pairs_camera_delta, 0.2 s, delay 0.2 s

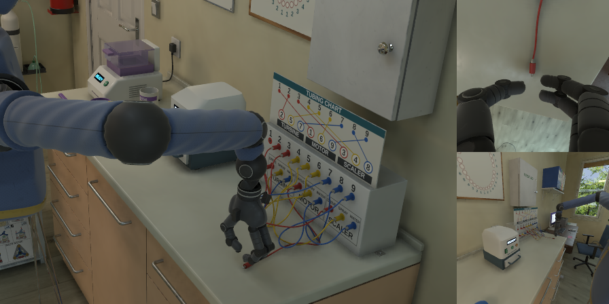R 41 268 1649, -6 89 44, 69 35 -63, 24, tips 0 -24 159, 15 22 160, -15 22 160. Base. Camera 1909, 5 -90 -44

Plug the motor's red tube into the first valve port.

position x=-1 y=+10 z=+3 rotation rx=+0.1 ry=-1.0 rz=-0.5 index index_x=+0 index_y=+0 index_z=+0 middle middle_x=+0 middle_y=+0 middle_z=+0 | base forward=+0 left=+0 turn_left=+0.0
